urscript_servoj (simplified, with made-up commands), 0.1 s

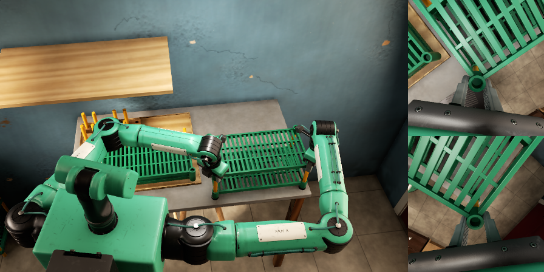R joints 82 84 -75 87 89 -96 -55, 506 -647 153, 1 0 -100, 85 -53 1, 27. L joints 90 -19 -85 84 -100 92 -111, 418 -279 153, 15 -8 -99, -53 -85 -1, 27. Torso joints 561. Base. Camera -440 -330 1363, 66 7 -75, 10 -99 0
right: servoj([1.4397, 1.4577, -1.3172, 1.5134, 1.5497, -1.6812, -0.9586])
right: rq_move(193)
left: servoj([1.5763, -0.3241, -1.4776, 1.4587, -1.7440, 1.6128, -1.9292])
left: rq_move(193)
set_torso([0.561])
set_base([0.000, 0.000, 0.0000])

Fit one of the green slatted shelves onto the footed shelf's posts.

right: servoj([1.4359, 1.4511, -1.3219, 1.5101, 1.5473, -1.6847, -0.9545])
right: rq_move(255)
left: servoj([1.5695, -0.3308, -1.4932, 1.4458, -1.7474, 1.6110, -1.9355])
left: rq_move(255)
set_torso([0.560])
set_base([0.000, 0.000, -0.0002])
